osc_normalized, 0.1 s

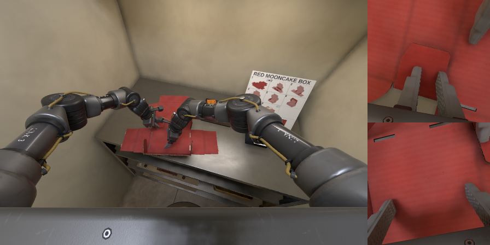R 527 94 868, 1 41 -91, 100 -3 0, 96. L 625 162 878, 17 -28 -94, -98 1 -18, 22. Base. Head 0 54. Camera 120 -1 1592, 58 0 -81, 0 -100 0

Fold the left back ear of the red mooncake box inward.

[-0.006, 0.000, -0.006, 0.000, 0.000, 0.000, -0.75, 0.006, 0.046, 0.011, 0.075, -0.008, -0.001, -0.12, 0.000, 0.000, 0.000, 0.000, 0.000]
